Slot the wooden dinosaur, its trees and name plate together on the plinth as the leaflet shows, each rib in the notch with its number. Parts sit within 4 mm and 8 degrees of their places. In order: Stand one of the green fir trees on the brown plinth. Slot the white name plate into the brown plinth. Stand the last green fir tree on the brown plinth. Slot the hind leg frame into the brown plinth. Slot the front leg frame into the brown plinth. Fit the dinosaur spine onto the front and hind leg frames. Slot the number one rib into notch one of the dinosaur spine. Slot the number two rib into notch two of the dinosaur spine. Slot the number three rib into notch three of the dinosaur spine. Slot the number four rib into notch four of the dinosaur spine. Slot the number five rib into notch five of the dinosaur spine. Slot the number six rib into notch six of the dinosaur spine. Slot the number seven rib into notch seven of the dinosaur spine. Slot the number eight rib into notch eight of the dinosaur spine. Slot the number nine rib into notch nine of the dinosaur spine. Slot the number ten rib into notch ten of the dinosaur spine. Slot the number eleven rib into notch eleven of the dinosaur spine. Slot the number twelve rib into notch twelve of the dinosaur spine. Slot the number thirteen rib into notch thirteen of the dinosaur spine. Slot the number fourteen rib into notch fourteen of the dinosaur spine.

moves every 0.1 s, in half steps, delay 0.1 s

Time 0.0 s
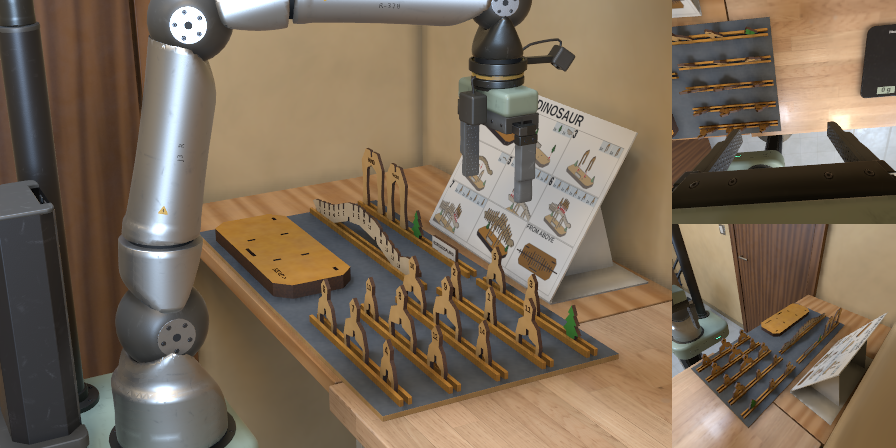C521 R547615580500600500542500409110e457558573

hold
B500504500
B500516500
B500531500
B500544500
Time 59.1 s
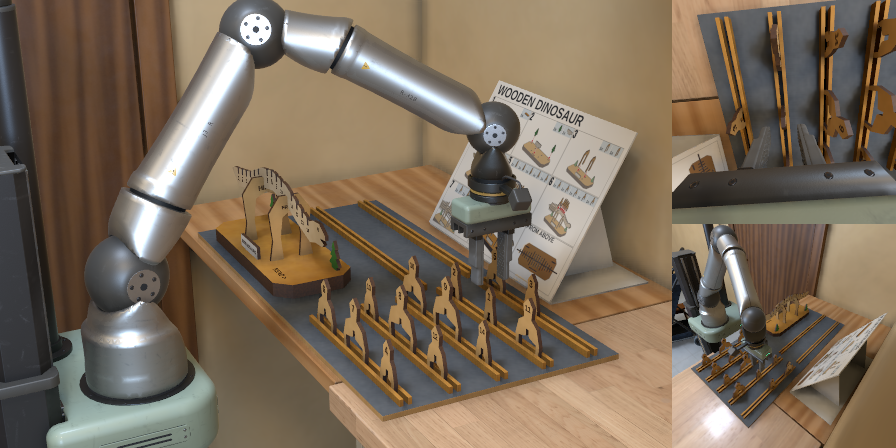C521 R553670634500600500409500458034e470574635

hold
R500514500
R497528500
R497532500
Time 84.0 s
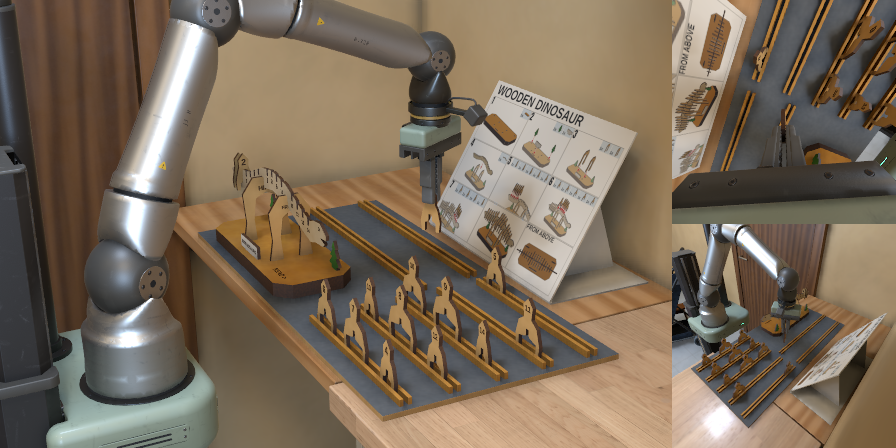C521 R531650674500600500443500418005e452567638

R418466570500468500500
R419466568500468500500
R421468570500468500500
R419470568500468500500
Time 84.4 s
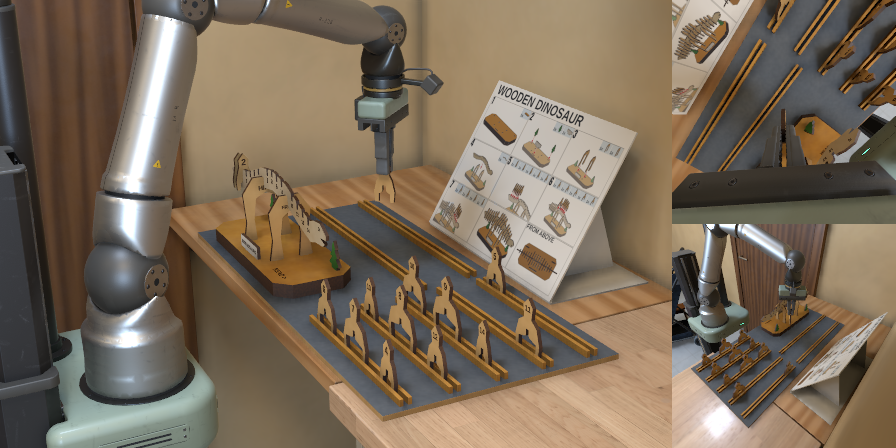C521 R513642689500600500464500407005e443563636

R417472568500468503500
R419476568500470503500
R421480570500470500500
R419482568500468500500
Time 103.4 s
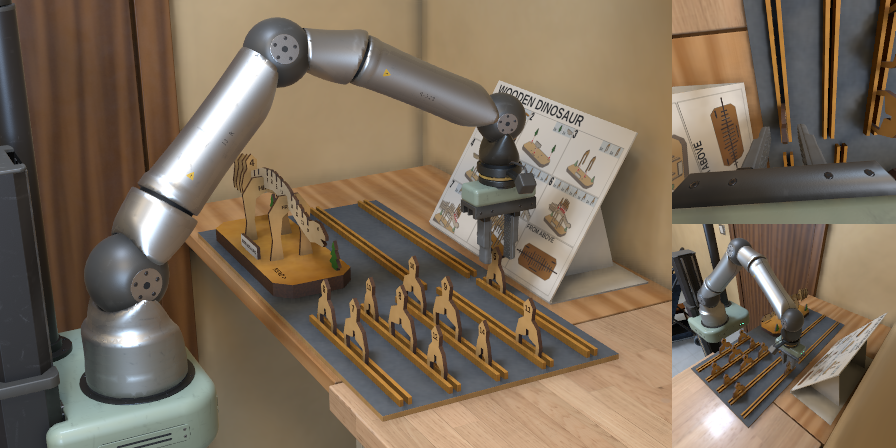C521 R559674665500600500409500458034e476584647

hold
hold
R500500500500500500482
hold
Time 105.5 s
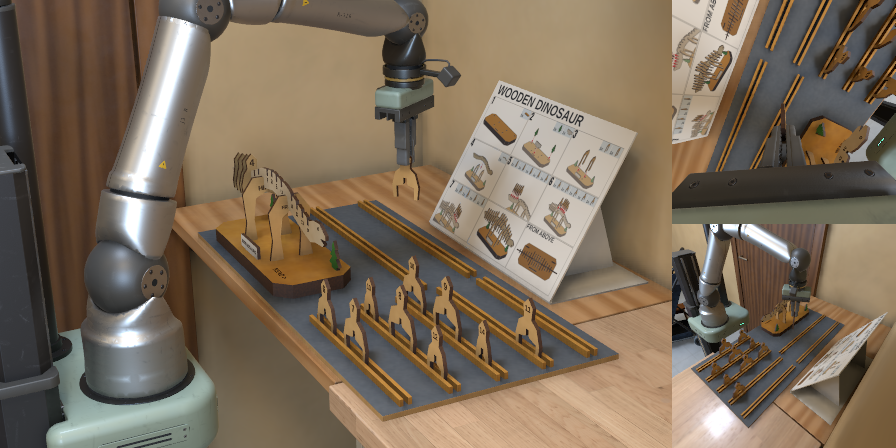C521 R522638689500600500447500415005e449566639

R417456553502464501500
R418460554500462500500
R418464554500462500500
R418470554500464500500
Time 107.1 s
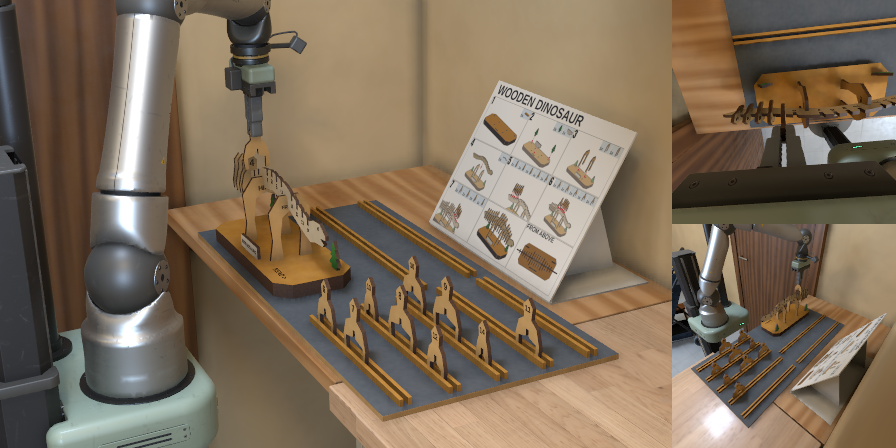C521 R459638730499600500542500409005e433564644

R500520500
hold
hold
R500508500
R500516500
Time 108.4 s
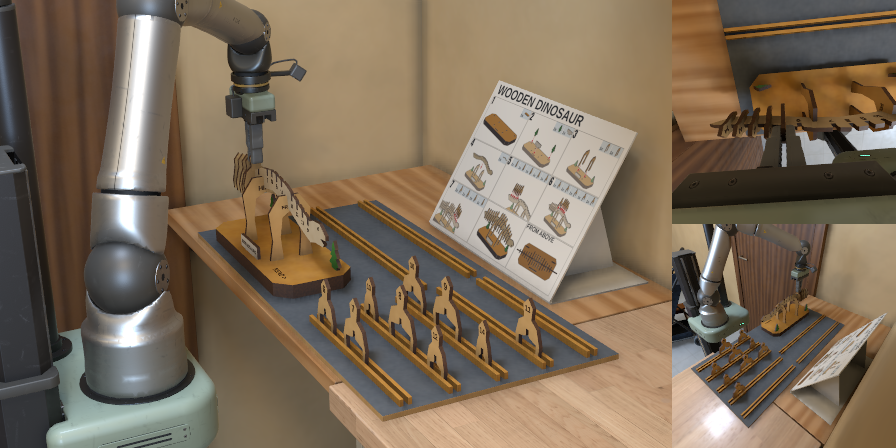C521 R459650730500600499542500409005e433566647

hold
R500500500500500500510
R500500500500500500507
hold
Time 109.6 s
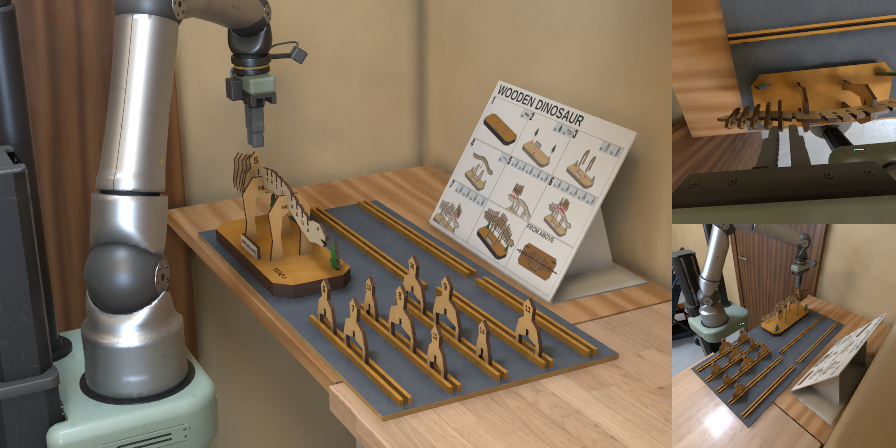C521 R460641728500600500540500408012e433565645

R535492449500520500500
R545500433500526500500
R551506420500530500500
R552510410500532500500
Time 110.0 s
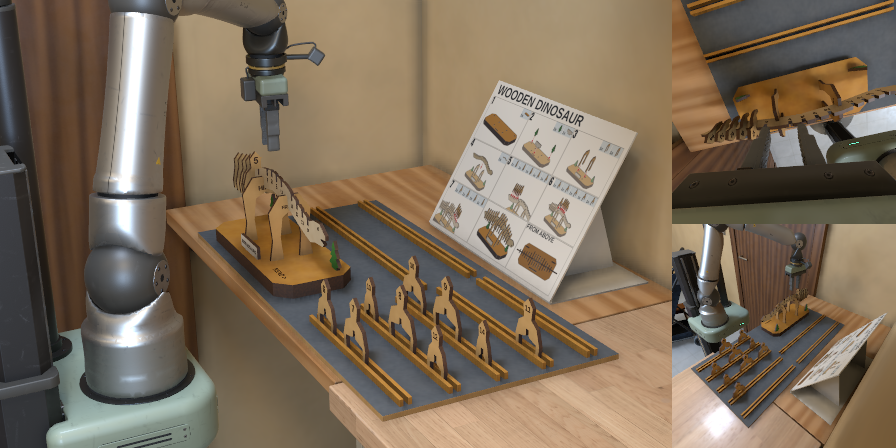C521 R470640713500600500521500402034e432561634

R551514405500534500500
R548518402500536500500
R544522401500536500500
R538524399498536499500
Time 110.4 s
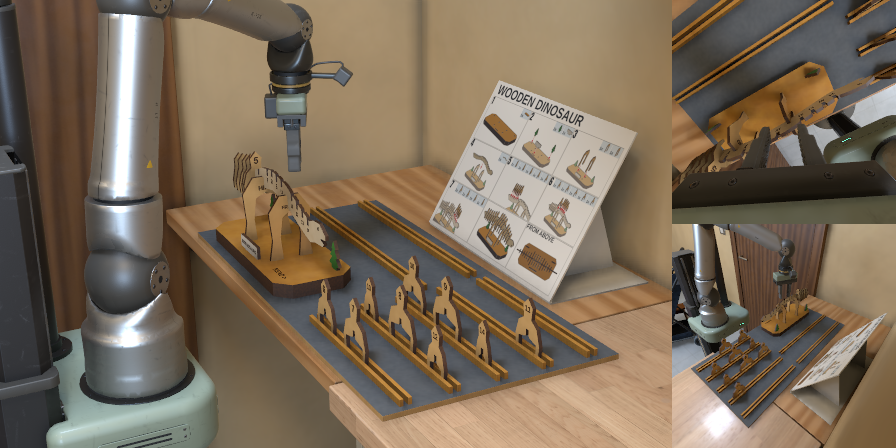C521 R479643695499600501498501400034e431559624

R536524397498534499500
R532524396500534500500
R528524395499536502500
R522524393497536500500
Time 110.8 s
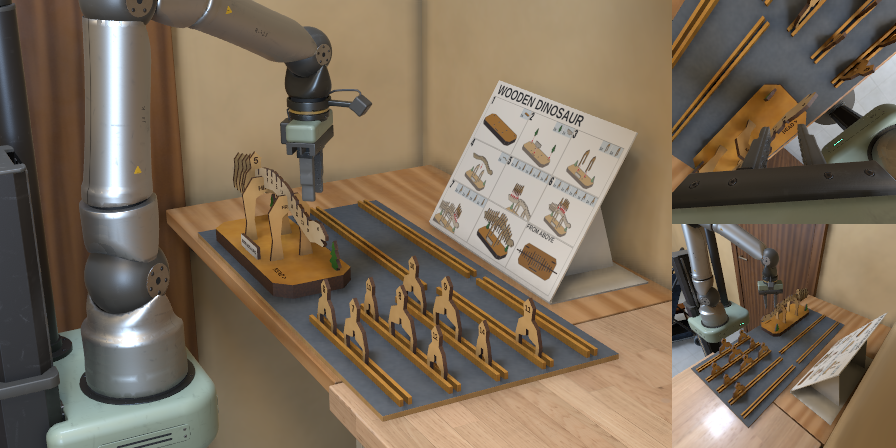C521 R487649669499600500468500405034e427557611

R519522393498534499500
R515524395500532500500
R510532401500532500500
R507536414498528499500
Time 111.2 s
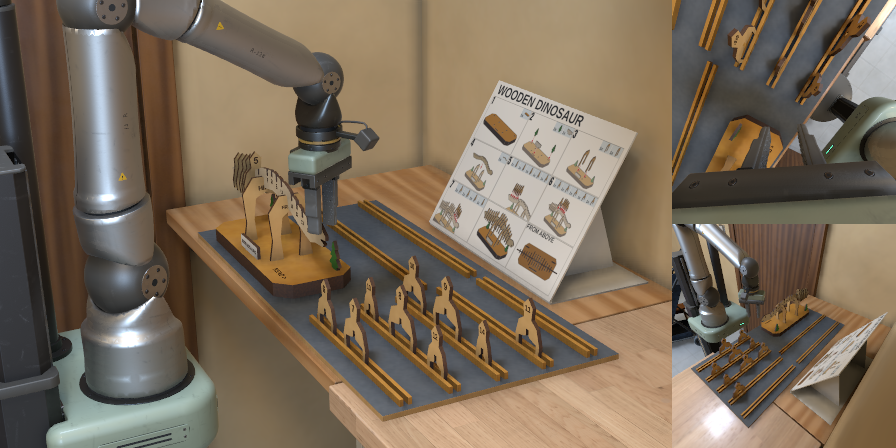C521 R491654649499600501448500415034e423557603

R504538430498522499500e494502482
R503538450500516500500
R500534469500510500500
R498522483
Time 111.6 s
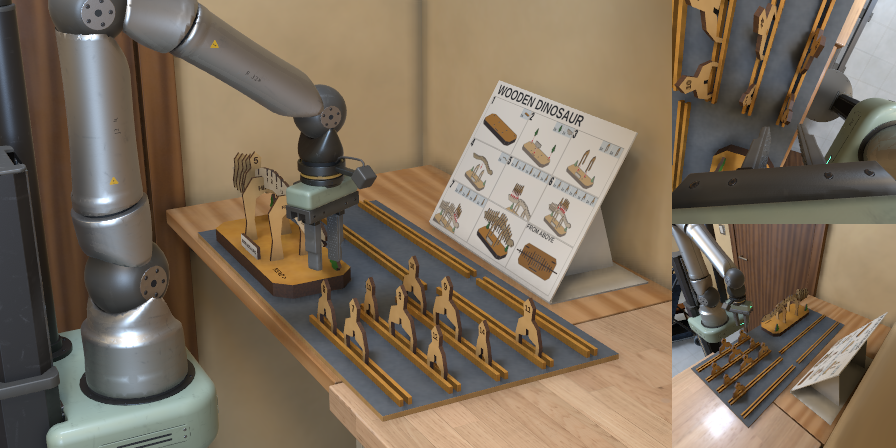C521 R491663635500600501435500424034e422557600

R499510494
R501502498
hold
hold
R500514500500516500500
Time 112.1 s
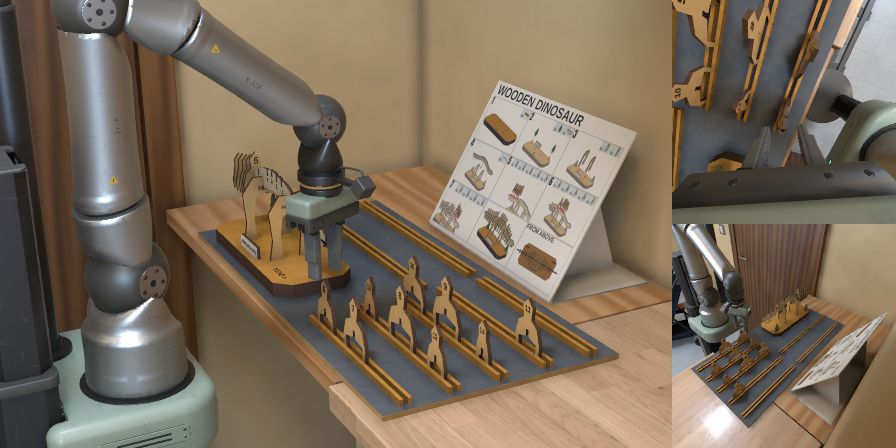C521 R491665633500600500434500424034e422557600

R500528500500532500500
R500532500500536500500
R500526500500536500500
R500518500500538500500
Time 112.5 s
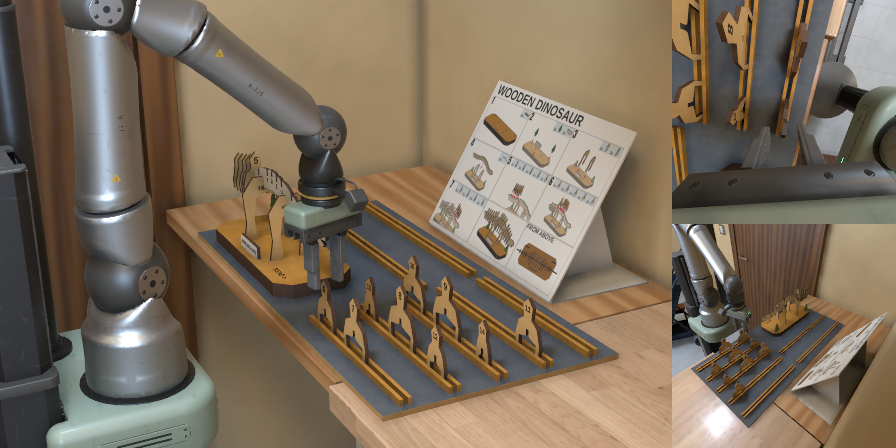C521 R491669633500600500422500438034e424557603

R500512500500534500500
R500504500500520500500
hold
hold
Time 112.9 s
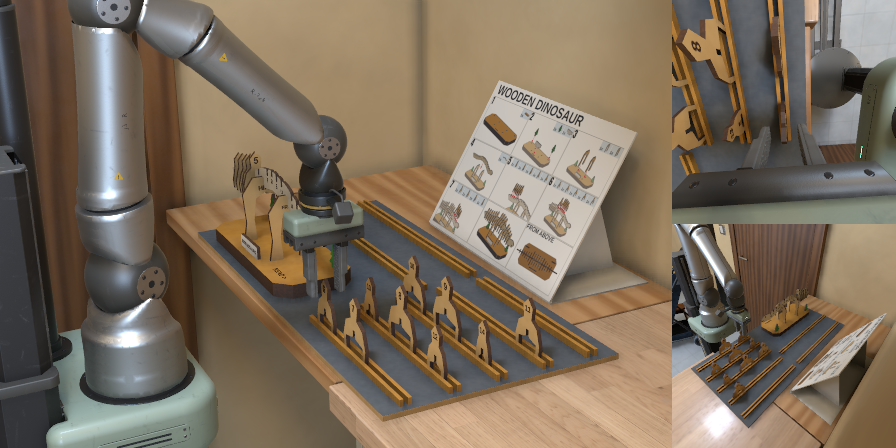C521 R491672633500600500409500458034e426557606

R500500500500500500484
hold
hold
hold
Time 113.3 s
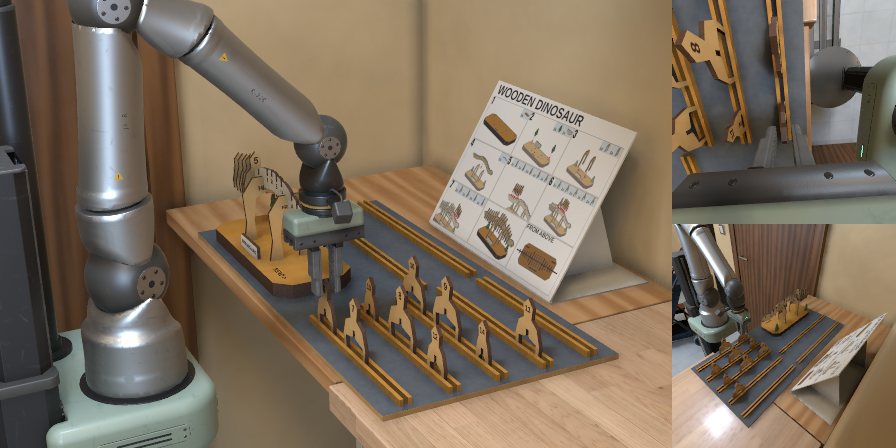C521 R491672633500600500409500458018e426557606

R500500500500500500482
hold
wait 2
R500498500
R500480500
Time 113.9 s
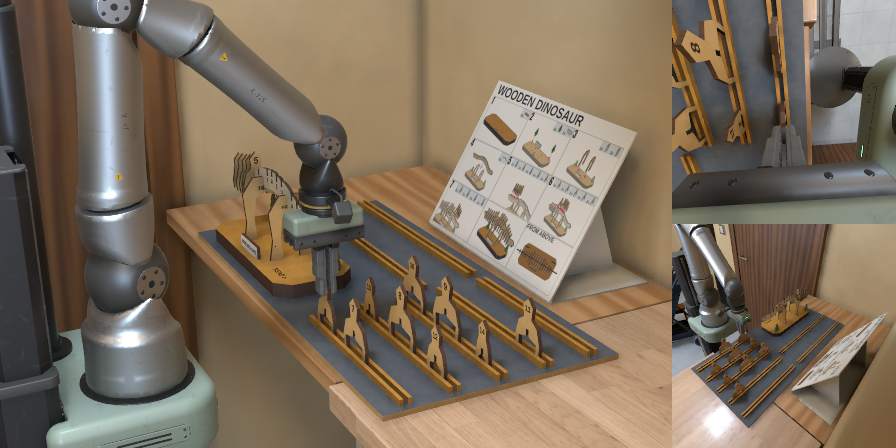C521 R491672633500600500409500458005e426557606

R499458502500498500500
R494444516501492498500
R489438535500484500500
R484436554500474500500
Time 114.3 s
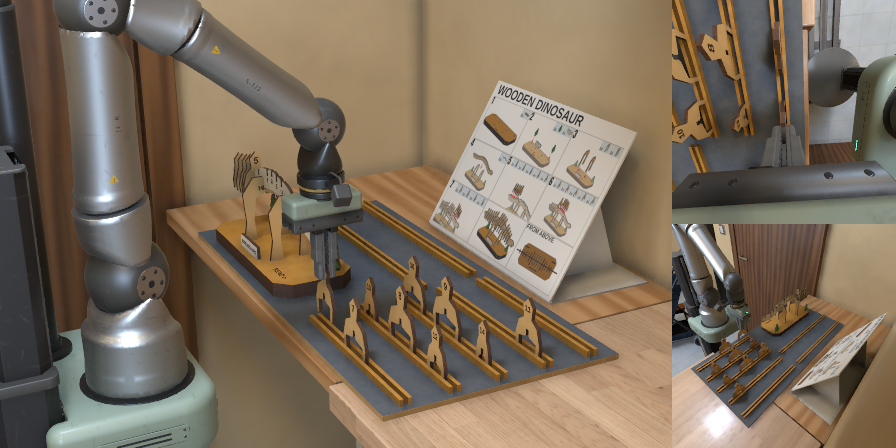C521 R491664635501600501410501456005e422557601

R478434567500466500500
R474432575500462500500
R474432578499462502500
R476434576499464502500
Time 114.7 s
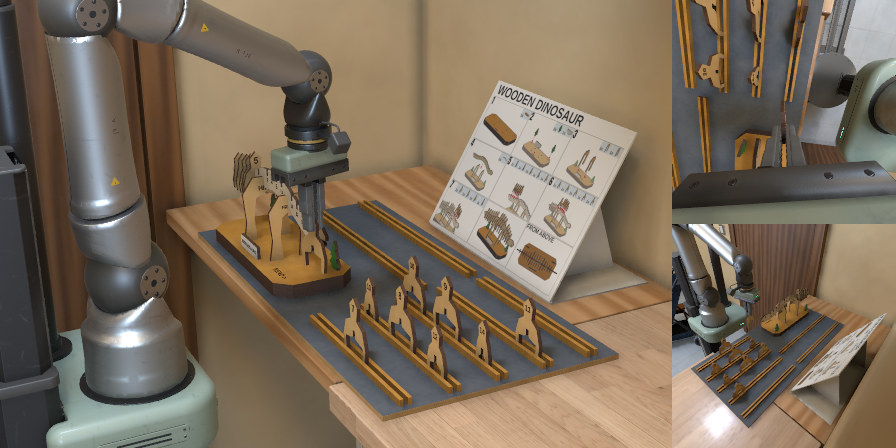C521 R485648651501600500426501433005e419557598

R476438576502464501500
R476444576502462501500
R476448576500462500500
R476454576500464500500
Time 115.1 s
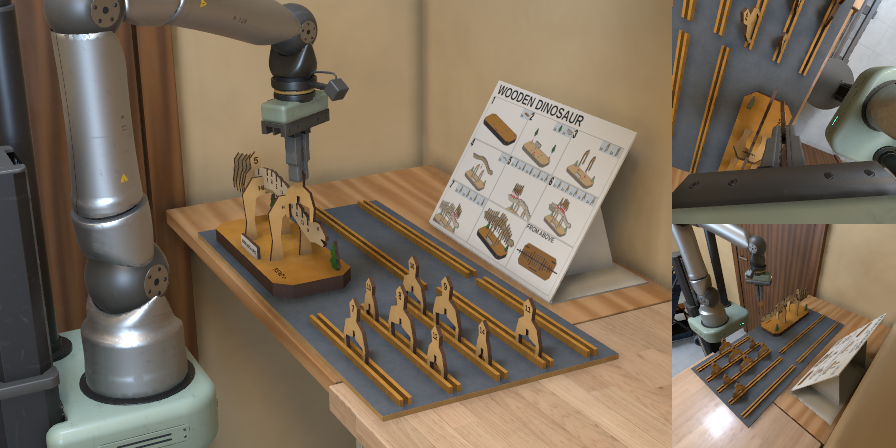C521 R481636665500600500445500417005e420557601

R476460576502464501500
R476468576502462501500
R477474574500462500500
R474480575500464500500
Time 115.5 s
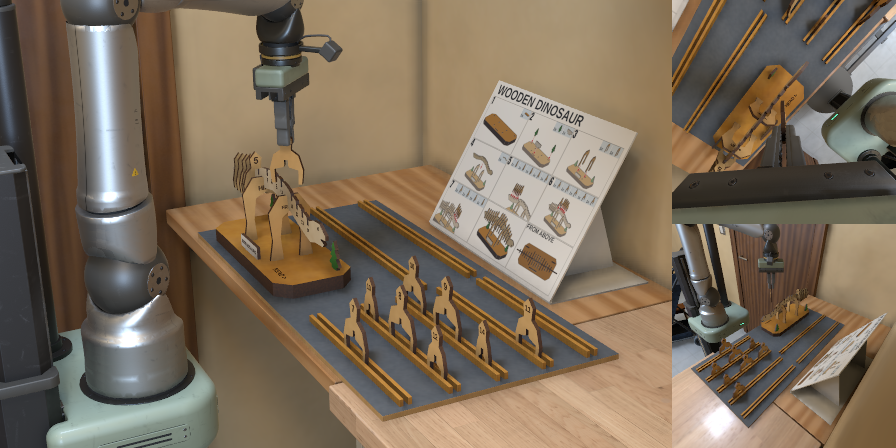C521 R475627682500600500470500405005e424557608

R476486576500464500500
R476494576500462500500
R476504576502462501500
R474512575503464500500
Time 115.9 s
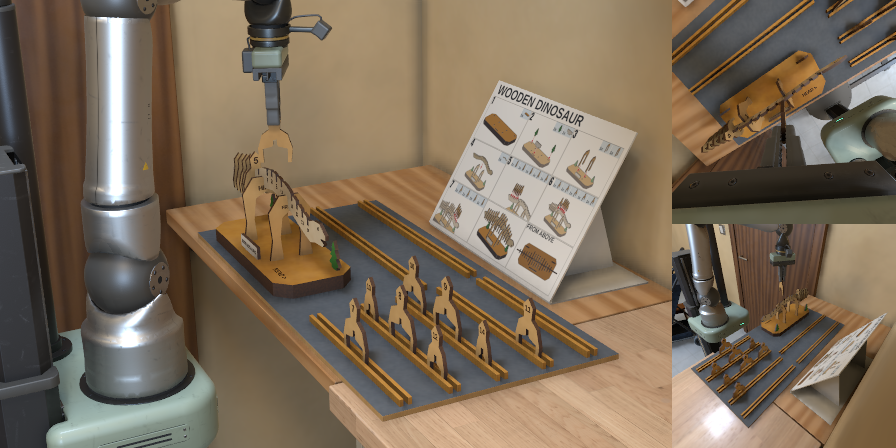C521 R469623701500600500502500400005e429558622

R475520573501464498500
R476530576500462500500
R477538574500464500500e507518563
R481544557502472501500
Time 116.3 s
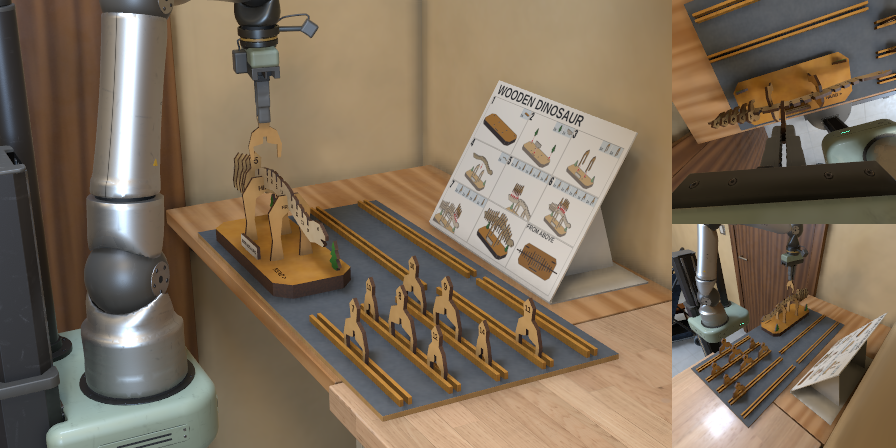C521 R464629717500600500530500405005e432561635

R484546541502480501500
R495542522500488500500
R499536507
R498520499
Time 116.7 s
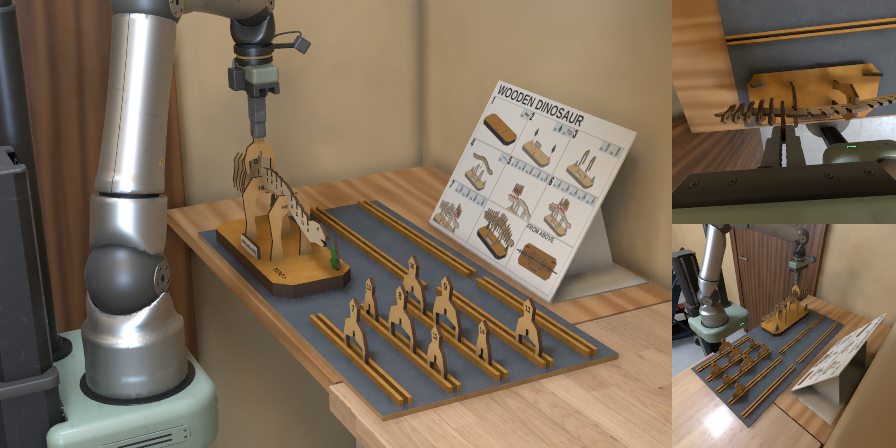C521 R461637725499600500542500409005e433563641

hold
R500500500
hold
R501502498
R501508498
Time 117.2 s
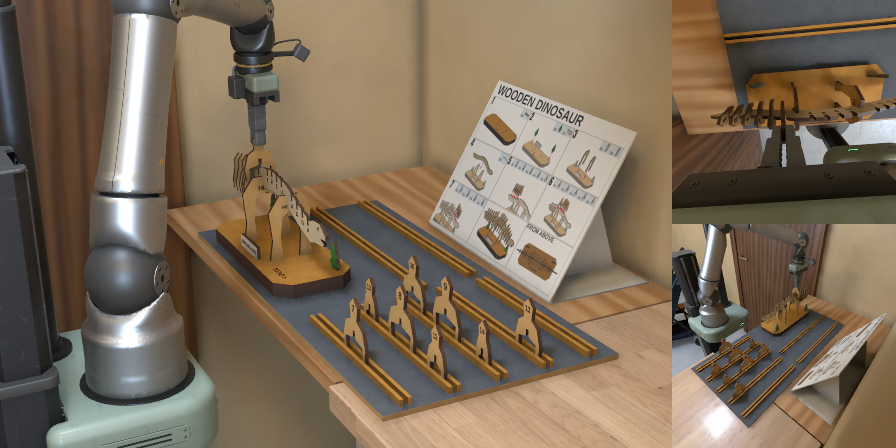C521 R461640725500600500542500409005e433563641

R501514498
R500520500
R500520500
R500520500
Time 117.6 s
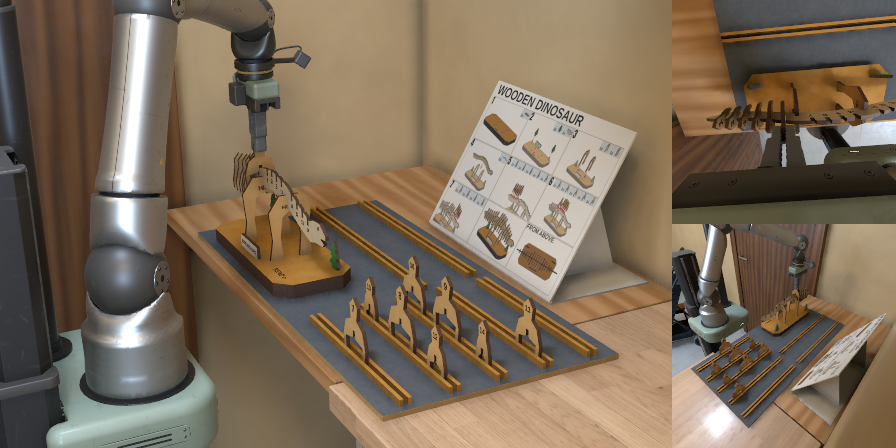C521 R461644725500600500542500409005e433564642

R500518500
R500516500
R500512500
hold
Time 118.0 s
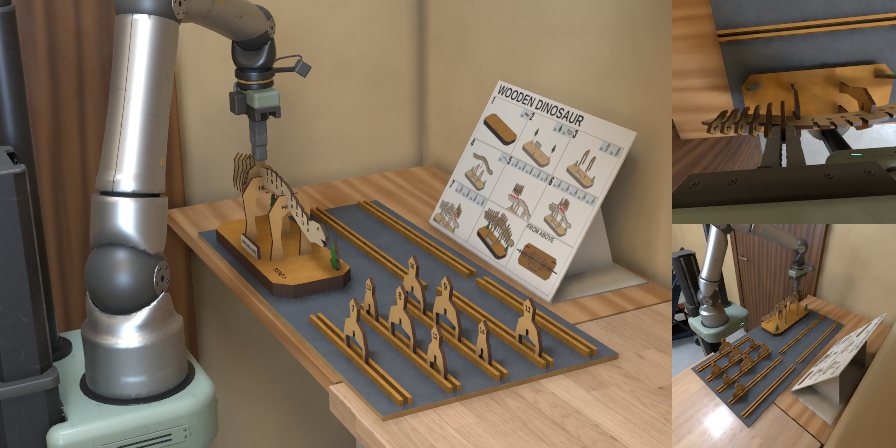C521 R461647725500600500542500409005e433564642

hold
hold
R500500500500500500510
R500500500500500500508
hold
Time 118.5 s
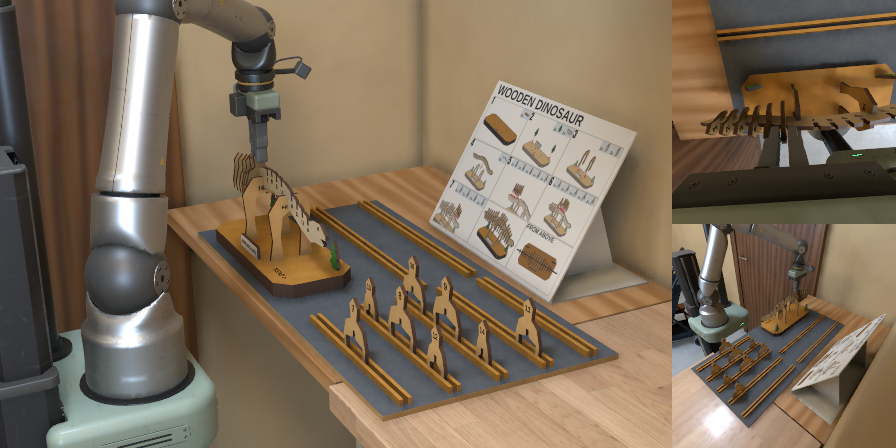C521 R461647725500600500542500409015e433564642

hold
R500492500
R500476500
R501462498
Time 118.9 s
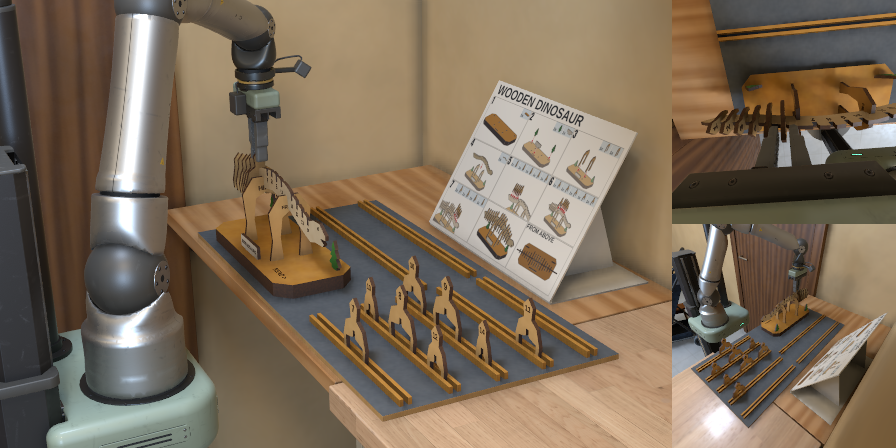C521 R461645725500600500542500409013e433564642

R503460497500502500500
R509466486500504500500
R521474468500510500500
R535484449500516500521
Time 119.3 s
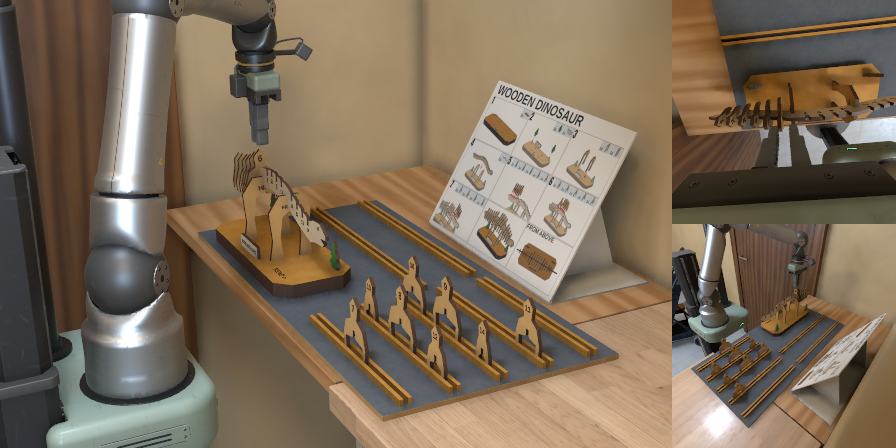C521 R464638721500600500539500408013e433562638

R546494429500522500500
R552502416500526500500
R556506408500528500500
R553512409500530500500
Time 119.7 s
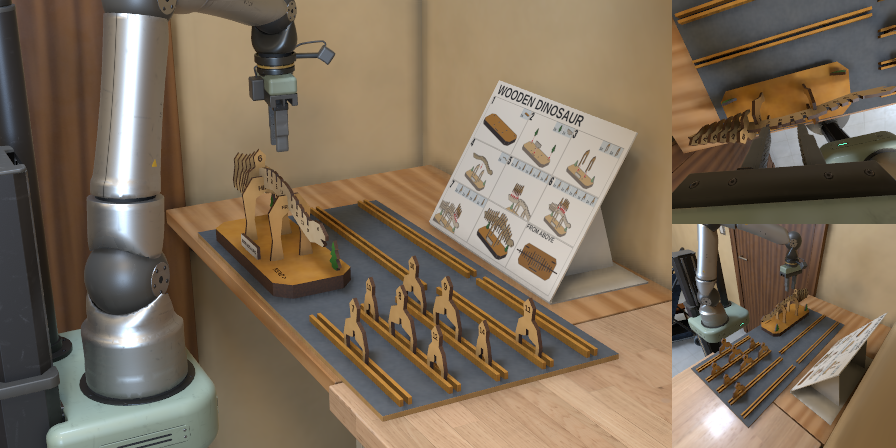C521 R473637706500600501524501403034e432560629

R550516406498530499500
R545520405498528499500
R544524404500528500500
R542526403500528500500
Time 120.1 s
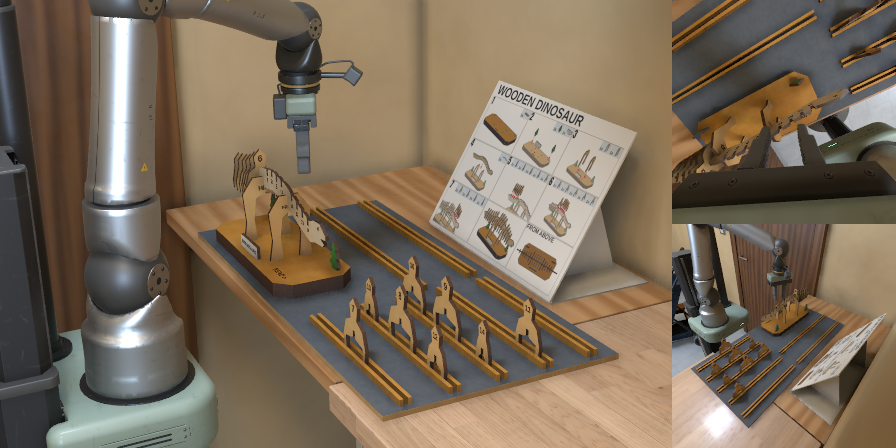C521 R485642683500600501499501400034e429558616

R538526401499528502500
R535528402497528500500
R532528402498528499500
R529530399500530500500
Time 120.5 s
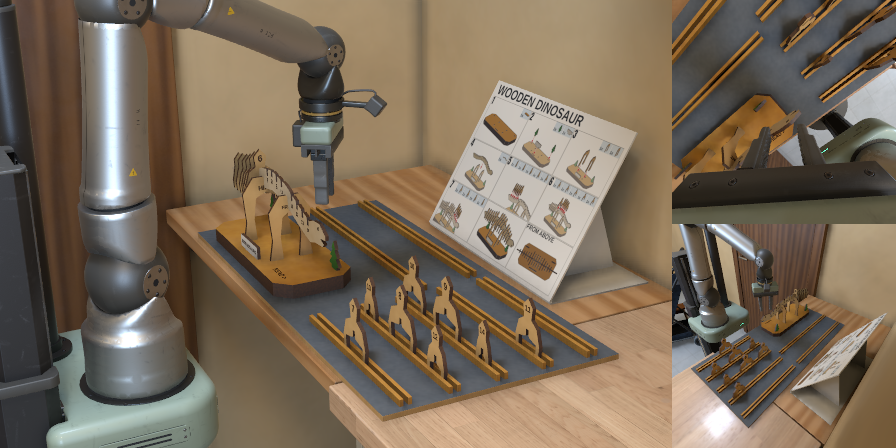C521 R493648661500600500477500403034e426557609

R528530398500530500500
R526530397498528499500
R523528397498528499500
R519526396498528499500
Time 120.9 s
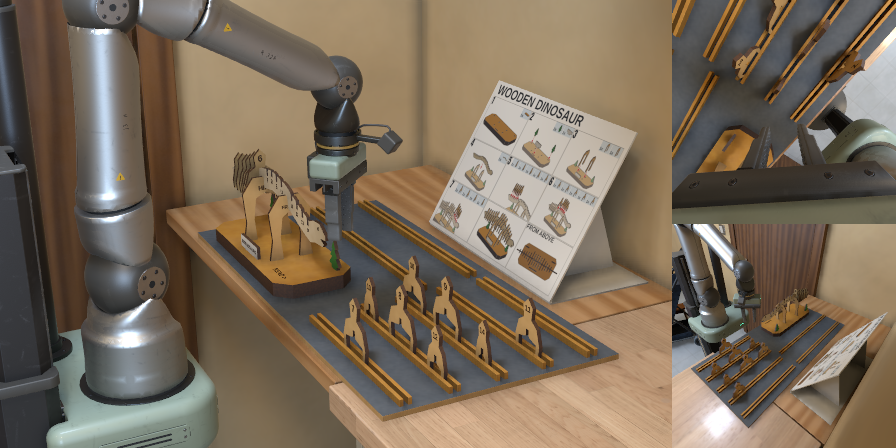C521 R498655638500600501456500410034e424557604

R518526395498528499500
R514524399500528500500
R510520410500524500500
R507518430499518502500
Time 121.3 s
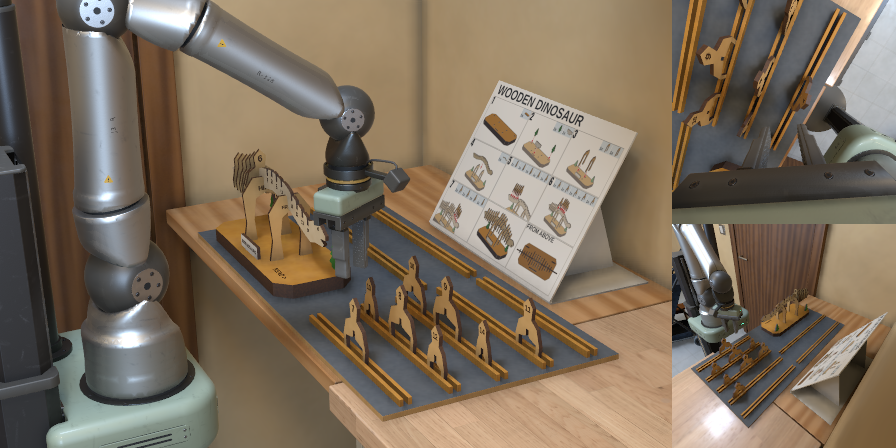C521 R501659619500600501440501420034e423557603

R504514454497512500500
R502510476498506499500
hold
hold
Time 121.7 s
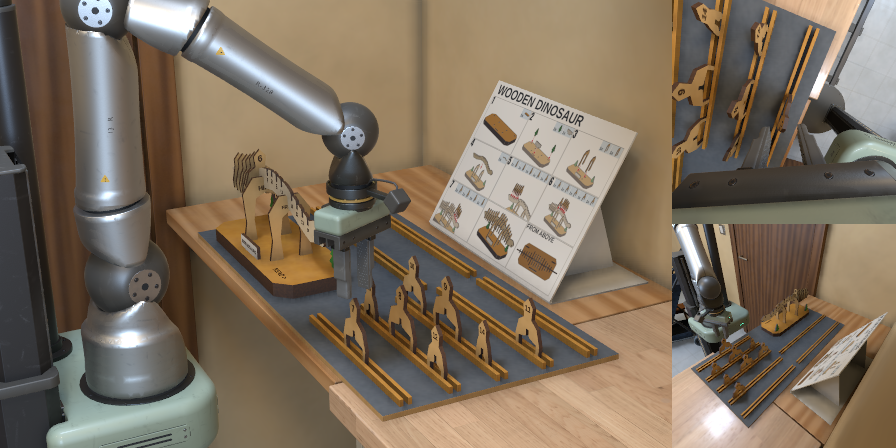C521 R502662610500600500434500425034e424557603

R502500501
hold
R500508500500510500500
R499522502500524500500
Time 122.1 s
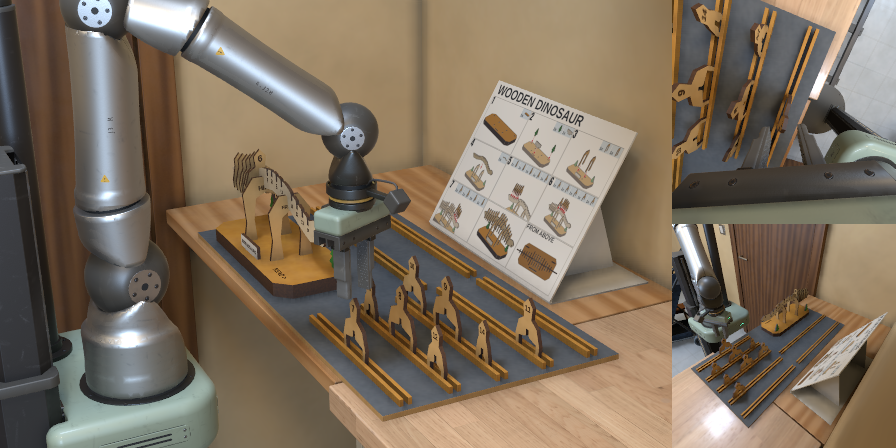C521 R502662610500600500434500425034e424557603

R499530502500532500500
R500530500500536500500
R500524500500538500500
R500514500500536500500
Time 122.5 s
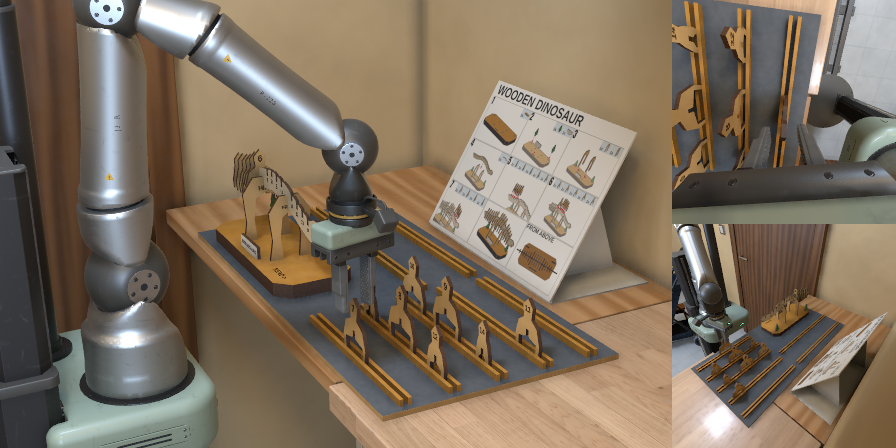C521 R502668610500600500417500444034e428557605

R500506500500528500500
hold
hold
R500500500
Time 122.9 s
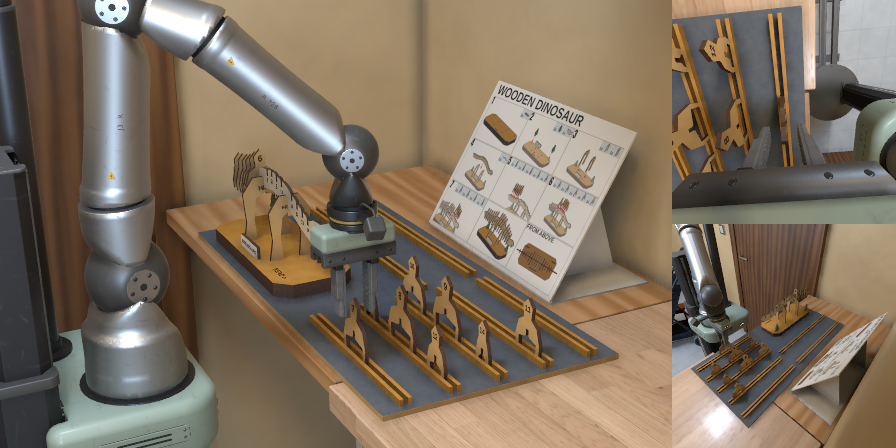C521 R502670610500600500409500458034e429557606

R500500500500500500484
hold
hold
hold
R500500500500500500482
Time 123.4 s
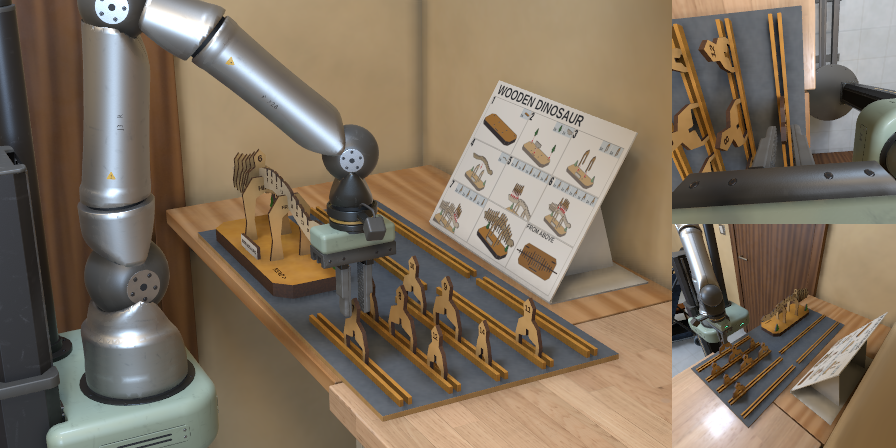C521 R502670610500600500409500458018e429557606

hold
hold
hold
R500488500
R500468500
